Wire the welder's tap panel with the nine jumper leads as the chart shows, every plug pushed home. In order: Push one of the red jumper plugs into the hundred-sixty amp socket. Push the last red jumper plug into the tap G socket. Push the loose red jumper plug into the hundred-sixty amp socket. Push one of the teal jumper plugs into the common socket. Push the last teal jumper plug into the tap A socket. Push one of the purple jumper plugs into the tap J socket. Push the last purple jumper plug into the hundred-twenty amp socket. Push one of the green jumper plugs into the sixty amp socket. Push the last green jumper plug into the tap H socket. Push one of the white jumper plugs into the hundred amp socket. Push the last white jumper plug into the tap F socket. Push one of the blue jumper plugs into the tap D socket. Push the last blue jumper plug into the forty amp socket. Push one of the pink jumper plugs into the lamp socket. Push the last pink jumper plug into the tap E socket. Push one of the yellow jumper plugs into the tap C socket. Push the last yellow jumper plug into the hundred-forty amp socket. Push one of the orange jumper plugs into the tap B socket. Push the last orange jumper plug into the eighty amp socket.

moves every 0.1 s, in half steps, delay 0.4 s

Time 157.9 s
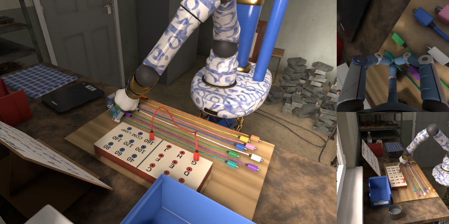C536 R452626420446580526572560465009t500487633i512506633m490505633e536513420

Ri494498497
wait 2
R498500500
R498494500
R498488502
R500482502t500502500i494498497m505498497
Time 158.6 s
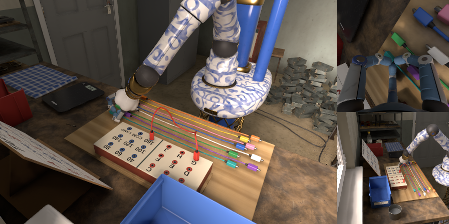C536 R452626420446580526572560465007t500488631i511505633m491504633e536513420

R502476500t500502499i494498496m506497496
R500476500t500503499i493497496m507497495
R500484500t500503499i492497495m508497495
R500494500t500503499i492497495m509497494
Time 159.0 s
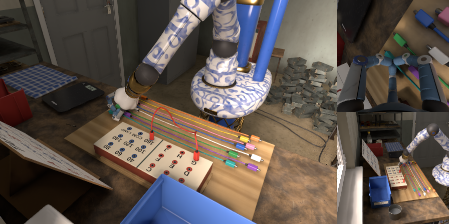C536 R452623420446580526572560465005t500490631i510505632m491504632e536511422

Rt500503498i491496494
Rt500504498i490496493m511496493
R500498500
R500492500
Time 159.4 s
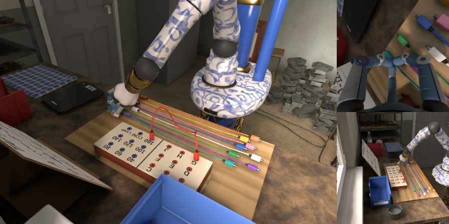C536 R452620420446580526572560465002t500492630i509504632m491503632e537509424

R500482500i489496493
R502464498500500498500t500504498
R504448494498500496500m511495492
R512432488496500492500
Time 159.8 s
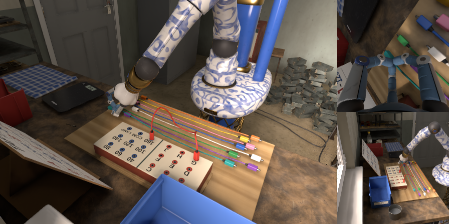C536 R452619420446580526572560465002t500493630i509503632m492503633e537509424

R522420478494498486500
R528408468492498480500
R534406458490498476500t500505497
R542414448490498474500
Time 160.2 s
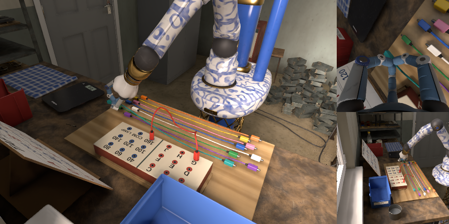C536 R453608418448582524574557465002t500493630i509503632m492503633e539502433

R550430438488496472500
R560450426488496470500
R566470418488496470500
R570490416488496470500
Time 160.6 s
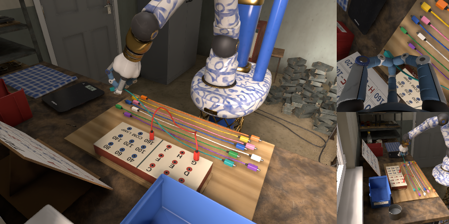C536 R461589410461590518582543463001t500493630i509503633m491503633e541495446

R568508418486498470500
R556540430484498466500
R540570448484498462500
R520582472484500466500
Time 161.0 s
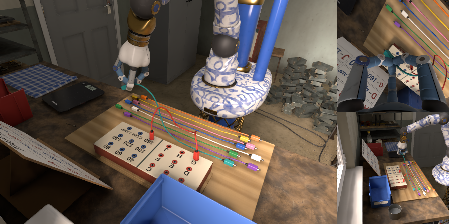C536 R476581393481598509590521463001t500493630i509503633m492503633e541495445

R506580490486500472500e456528480
R500562500490500480500
R498546500494500486500
R500526500496500492500
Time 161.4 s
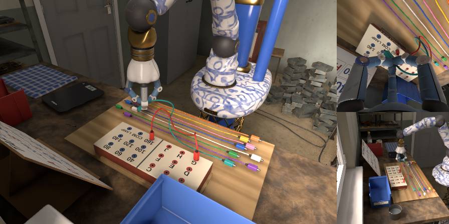C536 R486594381506600498593494463001t500493630i509503633m492503633e533501439

R500512502
hold
hold
hold
